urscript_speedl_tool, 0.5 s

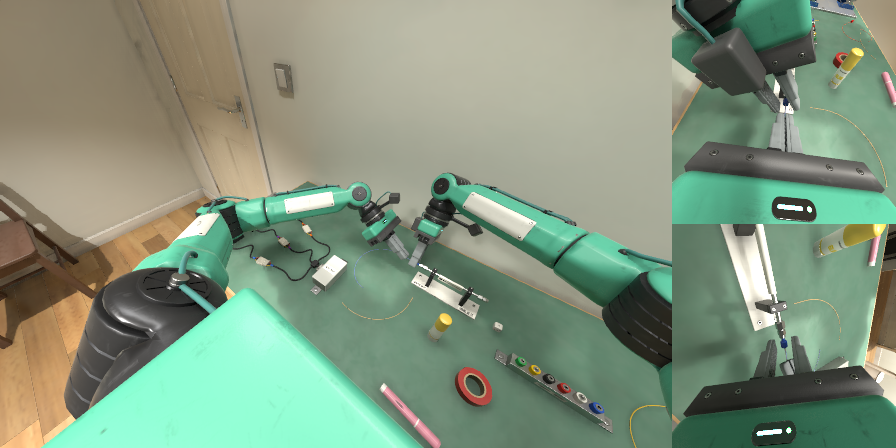R 218 493 386, -31 87 -37, -55 -48 -68, 22. L 188 491 408, 62 58 -53, -65 0 -76, 1. Base. Camera 557, 0 68 74, 100 0 0

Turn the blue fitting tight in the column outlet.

speedl(in_tool([0.001, 0.001, 0.000, -0.03, 0.00, 0.00]), a=5) # right
rq_move(238) # right
speedl(in_tool([0.000, 0.000, 0.000, 0.00, 0.00, 0.00]), a=5) # left
rq_move(244) # left
set_base([0.000, 0.000, 0.000])
